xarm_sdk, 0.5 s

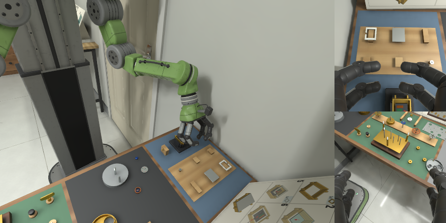R 254 -445 139, 62 28 -74, 46 -89 5, 126, tips 18 -74 147, 18 74 147, -18 74 147, -18 -74 147. L 564 259 64, 55 -6 -83, -10 -99 0, 28, tips 18 22 131, 18 -22 131, -18 -22 131, -18 22 131. Base. Camera 769 -153 527, -54 58 -61, 66 74 12
right.set_servo_cartesian([254.5, -445.1, 139.0, 176.1, -42.4, 30.2])
right.set_gripper_position(850)
right.move_thumb(18.4, -73.8, 146.7)
right.move_index(18.4, 73.6, 146.7)
right.move_middle(-18.4, 73.6, 146.7)
right.move_ring(-18.4, -73.7, 146.7)
left.set_servo_cartesian([564.3, 259.3, 64.1, -180.0, -33.5, -6.0])
left.set_gripper_position(192)
left.move_thumb(18.4, 22.3, 130.7)
left.move_index(18.4, -22.1, 131.0)
left.move_middle(-18.4, -22.5, 130.9)
left.move_ring(-18.4, 22.1, 130.8)
base.move(0.0, 0.0, 0.0)

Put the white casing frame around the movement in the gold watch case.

right.set_servo_cartesian([255.6, -444.8, 138.8, 176.2, -42.3, 30.2])
left.set_servo_cartesian([668.2, 294.1, 43.5, -180.0, -31.3, -6.4])
left.move_thumb(18.4, 22.3, 131.1)
left.move_index(18.4, -21.5, 130.5)
left.move_middle(-18.4, -22.3, 130.9)
left.move_ring(-18.4, 21.6, 130.8)
